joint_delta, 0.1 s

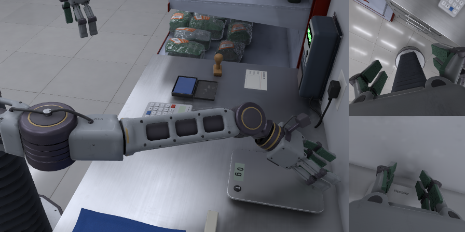R joints 83 54 -89 40 -135 37 56, 797 -793 980, 62 -60 -50, -70 -72 -2, 60. L joints 113 11 -88 84 112 -98 75, 501 -85 1136, 0 0 -100, 0 -100 0, 112. Torso joints 291. Camera 211 -1073 1574, 42 67 -62, 84 -54 -1

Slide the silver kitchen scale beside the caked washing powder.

R500499500499500500500500
